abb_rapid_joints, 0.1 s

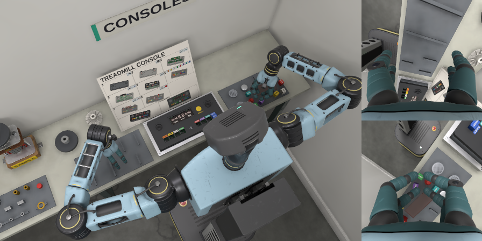R joints 51 91 -67 113 106 -81 -19, 325 -355 113, -23 31 -92, 79 61 1, 9, tips 19 -14 128, 19 11 127, -19 11 127, -19 -11 127. L joints 69 87 -79 125 -97 83 55, 367 343 131, 0 0 -100, 96 28 0, 112, tips 19 66 131, 19 -66 131, -19 -66 131, -19 66 131. Torso joints 676. Base. Camera -118 263 1435, 34 -17 -92, -45 -89 0
T_ROB_R: MoveAbsJ [50.9,91.0,-67.1,113.0,106.1,-81.1,-19.3], vmax, fine, tool0;
T_ROB_R: g_MoveTo 8.6;
T_ROB_R: Set_thumb [18.7,-13.9,128.3];
T_ROB_R: Set_index [18.6,10.9,127.3];
T_ROB_R: Set_middle [-18.6,11.2,127.4];
T_ROB_R: Set_ring [-18.6,-11.0,127.4];
T_ROB_L: MoveAbsJ [68.6,86.7,-78.6,125.0,-96.8,82.6,55.0], vmax, fine, tool0;
T_ROB_L: g_MoveTo 111.7;
T_ROB_L: Set_thumb [18.6,66.1,131.2];
T_ROB_L: Set_index [18.6,-65.6,131.3];
T_ROB_L: Set_middle [-18.6,-65.7,131.3];
T_ROB_L: Set_ring [-18.6,65.9,131.0];
Set_torso [676.5];
Set_base [0.0,0.0,0.0];

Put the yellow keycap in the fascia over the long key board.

T_ROB_R: MoveAbsJ [50.3,98.9,-70.3,104.4,112.9,-76.0,-19.7], vmax, fine, tool0;
T_ROB_R: g_MoveTo 25.9;
T_ROB_R: Set_thumb [18.7,-22.0,130.9];
T_ROB_R: Set_index [18.6,21.3,130.6];
T_ROB_R: Set_middle [-18.6,21.5,130.7];
T_ROB_R: Set_ring [-18.6,-21.4,130.6];
T_ROB_L: MoveAbsJ [68.7,86.7,-78.5,125.0,-96.7,82.8,55.1], vmax, fine, tool0;
T_ROB_L: Set_thumb [18.6,65.7,131.5];
T_ROB_L: Set_index [18.6,-66.0,131.7];
T_ROB_L: Set_middle [-18.6,-66.0,131.7];
T_ROB_L: Set_ring [-18.6,65.0,131.5];
Set_torso [675.5];
